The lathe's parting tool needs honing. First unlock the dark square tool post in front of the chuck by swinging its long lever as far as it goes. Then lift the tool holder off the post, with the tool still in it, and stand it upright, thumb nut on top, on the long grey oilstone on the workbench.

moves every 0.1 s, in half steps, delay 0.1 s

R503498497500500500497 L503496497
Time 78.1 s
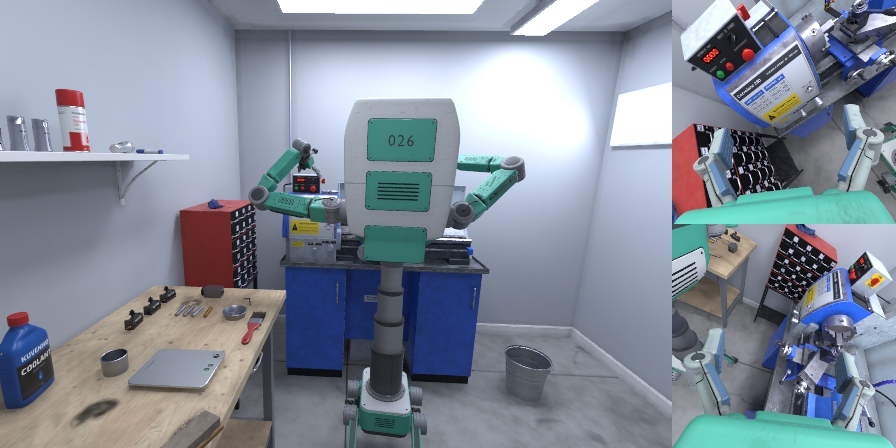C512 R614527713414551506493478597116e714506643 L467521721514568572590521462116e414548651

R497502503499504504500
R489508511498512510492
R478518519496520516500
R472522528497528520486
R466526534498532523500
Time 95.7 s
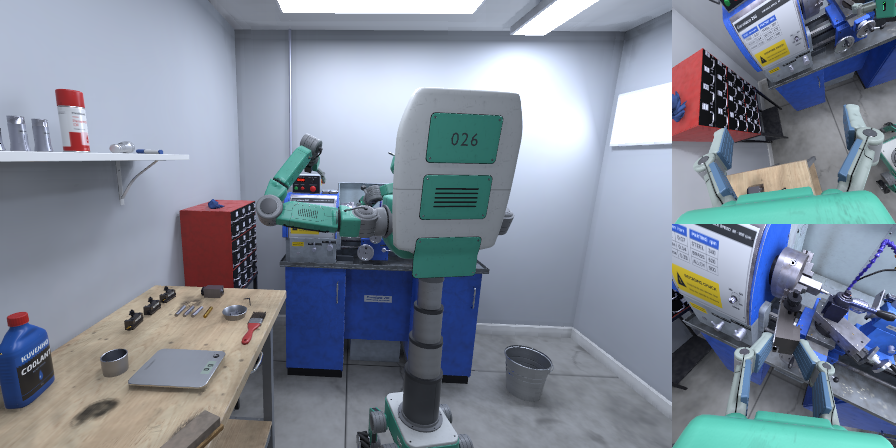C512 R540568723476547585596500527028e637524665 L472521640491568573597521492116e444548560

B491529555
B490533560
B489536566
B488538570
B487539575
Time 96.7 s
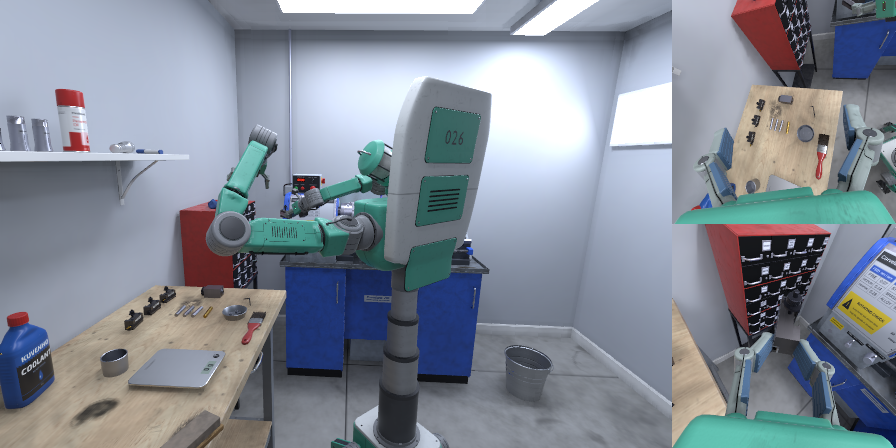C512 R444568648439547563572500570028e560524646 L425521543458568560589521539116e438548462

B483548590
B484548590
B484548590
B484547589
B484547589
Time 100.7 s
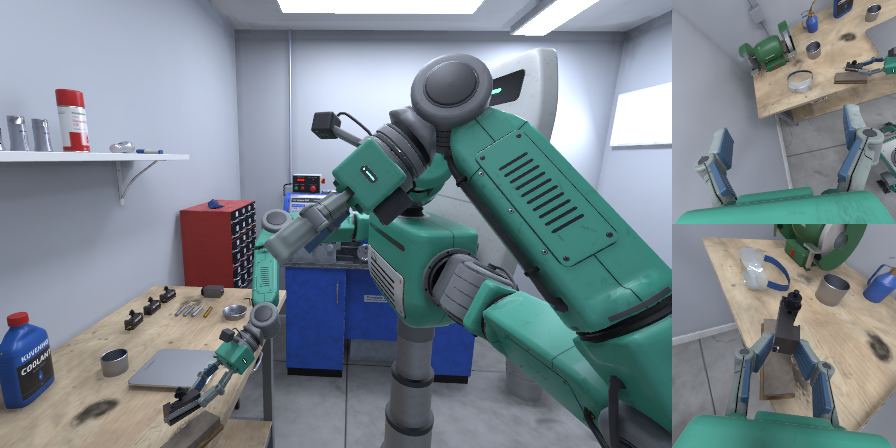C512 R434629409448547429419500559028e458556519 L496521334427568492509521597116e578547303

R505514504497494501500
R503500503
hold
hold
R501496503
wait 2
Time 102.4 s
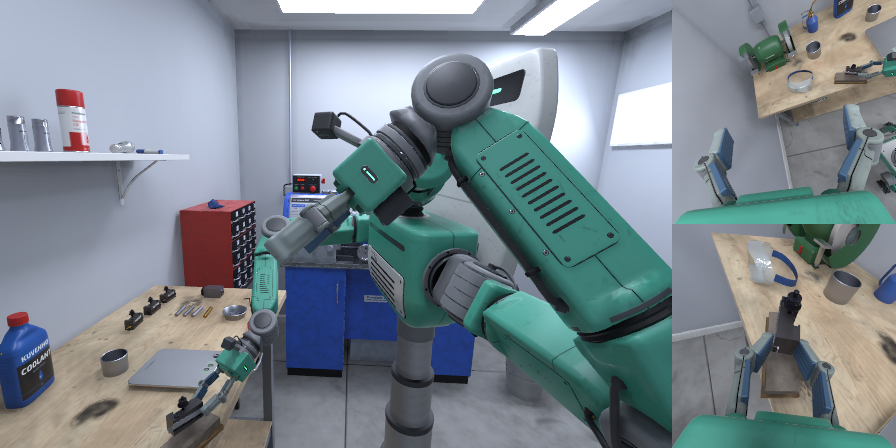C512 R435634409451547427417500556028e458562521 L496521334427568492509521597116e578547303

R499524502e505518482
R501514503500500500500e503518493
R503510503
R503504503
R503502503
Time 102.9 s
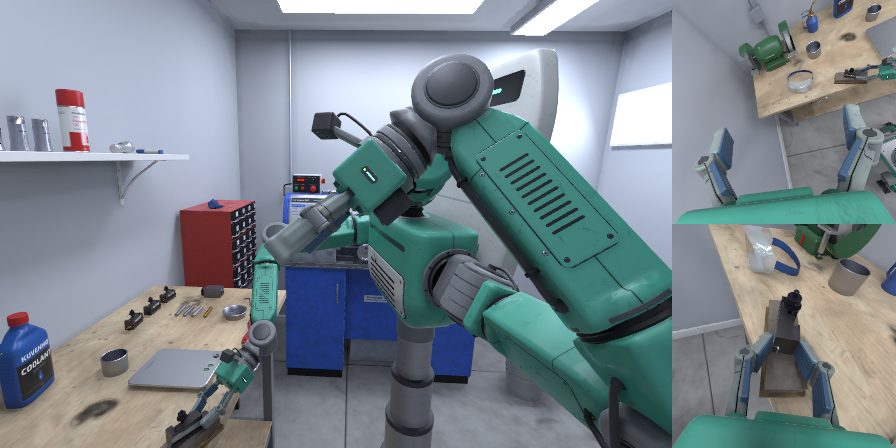C512 R434641409451547427417500556028e459567519 L496521334427568492509521597116e578548303

hold
hold
R501500503500500500528
hold
hold
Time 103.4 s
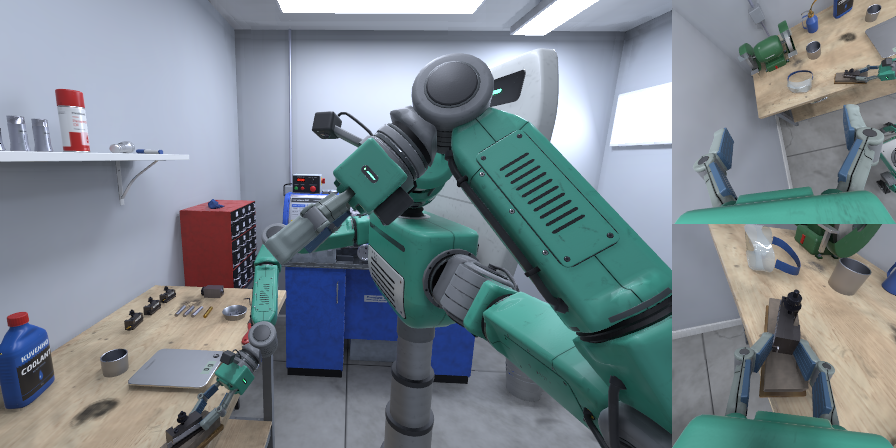C512 R434642409451547427417500556028e459568519 L496521334427568492509521597116e578548303

hold
hold
hold
R507486509
R514468520
R521444529500500500524
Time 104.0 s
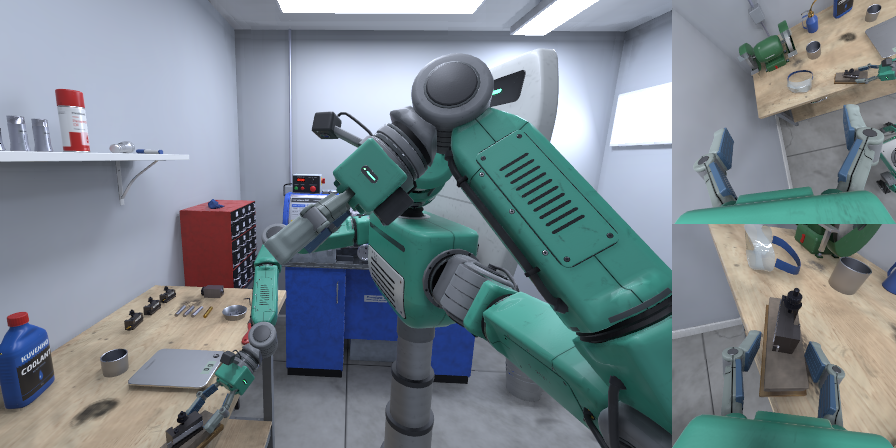C512 R435642409451547427417500556056e459568520 L496521334427568492509521597116e578548303

R523424535
R525410535500500500540
R521406534500500500540
R519414529500500500540e504424519
R516432521500500500540e506436513
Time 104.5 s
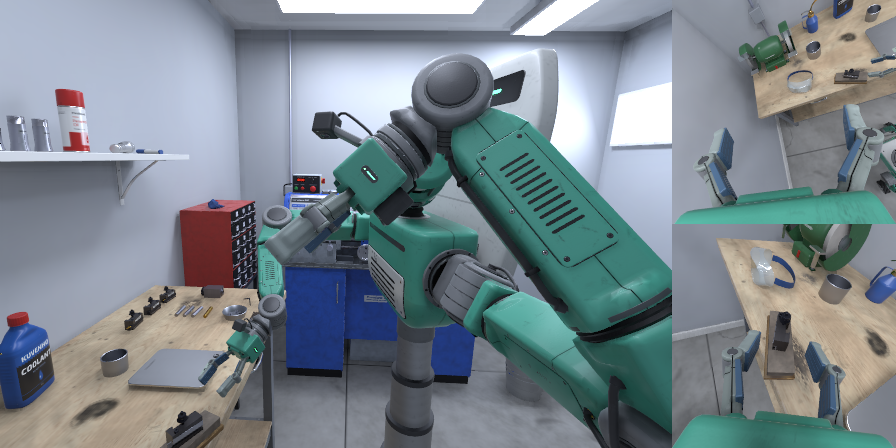C512 R440623417451547427417500556063e457552528 L496521334427568492509521597116e578548303

R510456514500500500530
R506478507
hold
hold
R501498503
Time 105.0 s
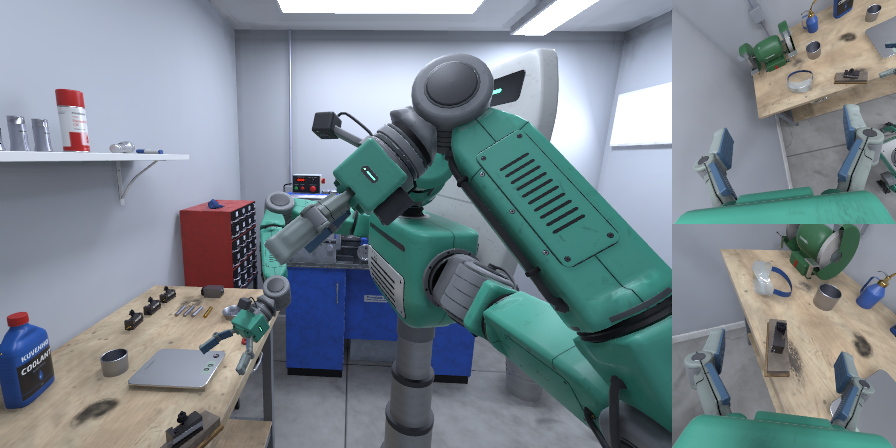C512 R442614420451547427417500556116e458542531 L496521334427568492509521597116e578548303

hold
hold
hold
hold
R501498503
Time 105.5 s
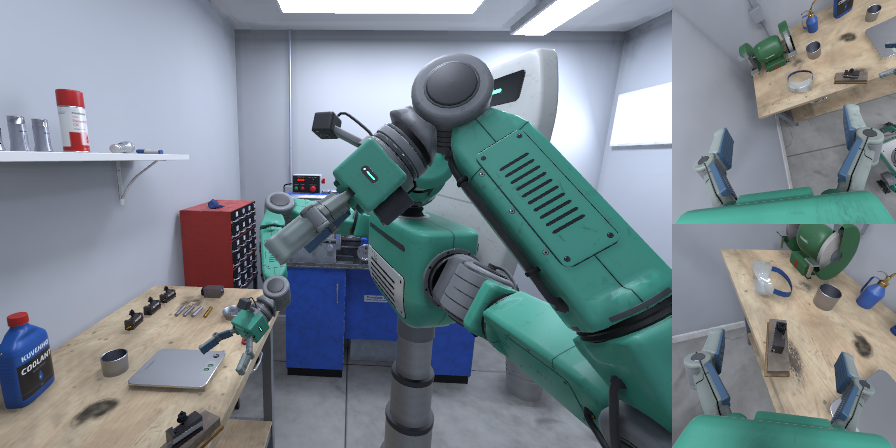C512 R442614420451547427417500556116e458543531 L496521334427568492509521597116e578548303

hold
R501498503
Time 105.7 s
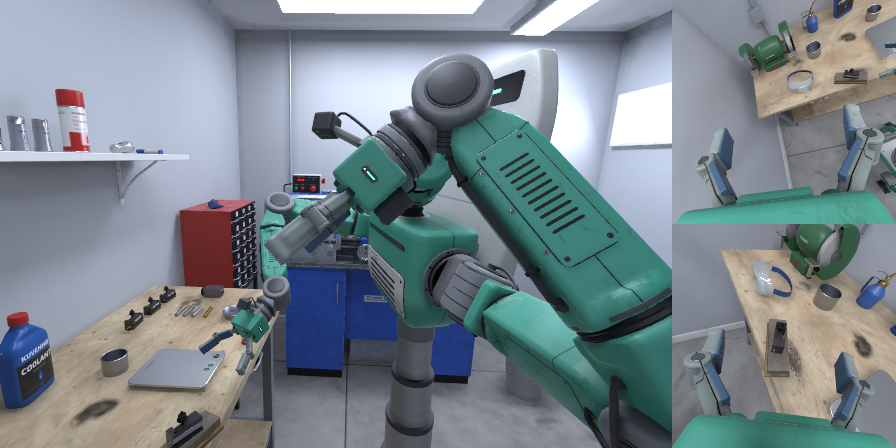C512 R442614420451547427417500556116e458543531 L496521334427568492509521597116e578548303

hold
hold
hold
hold
hold
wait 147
done
